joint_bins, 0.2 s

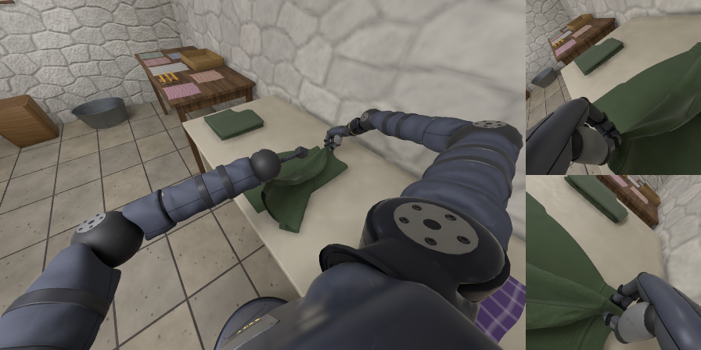R joints 74 89 -97 69 120 -35 -33, 458 -671 878, 0 0 -100, 100 -4 0, 0, tips 19 44 122, 21 60 126, 4 56 125, -13 51 122, -28 53 110. L joints 73 -19 -87 81 37 -82 88, 428 -283 937, -4 -17 -98, -97 25 0, 0, tips 16 -48 121, 17 -59 126, 4 -52 124, -13 -49 122, -27 -51 109. Torso joints 693. Base. Head -35 48. Camera 114 -46 1403, 55 -38 -74, -57 -82 0

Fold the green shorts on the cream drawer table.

126 137 128 137 129 130 127 0 128 128 128 128 128 128 128 128 128 128 128 128 128 128 128 128 128 128 128 128 128 128 0 128 128 128 128 128 128 128 128 128 128 128 128 128 128 128 128 139 128 128 128 128
